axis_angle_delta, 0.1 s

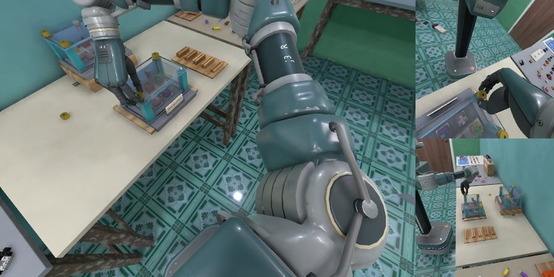R 494 -137 127, 0 -20 -98, -71 69 -14, 16, tips 15 29 124, 25 59 126, 6 60 125, -10 43 56, -22 42 51. Base. Head -41 57. Camera 106 -49 455, 41 -36 -84, -65 -76 0

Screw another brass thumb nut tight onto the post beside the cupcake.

position: 0.0 -0.4 -0.2; rotation: 0.99 0.14 0.00 0.8; gripper: 0.1; thumb: 0.2 1.6 -0.5; index: -0.2 -0.9 -0.3; middle: -0.1 -0.7 -0.3; ring: 0.0 -0.1 0.0; little: 0.1 0.0 0.0
base: 0.0 0.0 0.0
